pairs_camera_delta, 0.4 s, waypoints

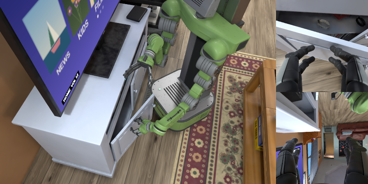R -3 -66 1252, -42 89 -19, 90 37 -24, 126, tips 18 -74 147, 18 74 147, -18 74 147, -18 -74 147. L -15 228 1509, -57 8 82, 42 -82 38, 40, tips 18 28 147, 18 -28 147, -18 -28 147, -18 28 146. Camera 1821, 0 -56 -83

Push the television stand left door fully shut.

R: position x=+0 y=+0 z=+0 thumb thumb_x=+0 thumb_y=+0 thumb_z=+0 middle middle_x=+0 middle_y=+0 middle_z=+0 ring ring_x=+0 ring_y=+0 ring_z=+0 | L: position x=-12 y=-43 z=+29 rotation rx=+2.3 ry=-0.4 rz=-4.3 grip=+1 thumb thumb_x=+0 thumb_y=+0 thumb_z=+0 index index_x=+0 index_y=-1 index_z=+0 middle middle_x=+0 middle_y=+0 middle_z=+0 ring ring_x=+0 ring_y=+0 ring_z=+0
